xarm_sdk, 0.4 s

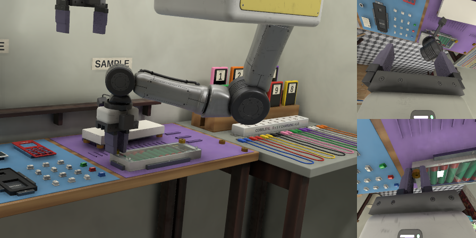R 359 -25 42, 0 0 -100, -9 -100 0, 19. L 420 51 333, 0 0 -100, 0 -100 0, 94. Base. Camera -563 778 405, 65 -73 -22, -73 -68 9
right.set_servo_cartesian([358.8, -25.5, 42.4, 179.9, 0.1, -5.0])
right.set_gripper_position(168)
left.set_servo_cartesian([419.9, 51.2, 332.7, 180.0, 0.0, 0.0])
left.set_gripper_position(850)
base.move(0.0, 0.0, 0.0)

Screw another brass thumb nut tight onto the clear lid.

right.set_servo_cartesian([358.8, -25.3, 42.4, 179.9, 0.1, -14.5])
right.set_gripper_position(3)
left.set_servo_cartesian([420.2, 51.3, 332.8, 180.0, 0.0, 0.0])
base.move(0.1, 0.1, 0.0)
